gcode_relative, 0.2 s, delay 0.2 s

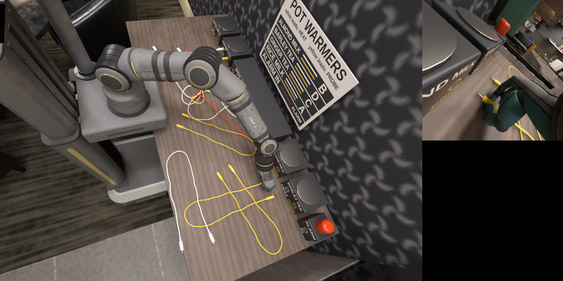R 477 -415 819, 10 0 -100, -5 -100 0, 1, tips 15 28 90, 16 46 91, 6 37 54. Base. Camera 108 -474 1591, 26 34 -90, 94 -31 16

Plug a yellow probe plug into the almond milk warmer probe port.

G91 G1 X-11.2 Y10.8 Z22.8 A0.0 B0.0 C1.0 S0.0
M100 (thumb) 0.7 1.0 -0.5
M100 (index) 0.0 -1.5 -1.1
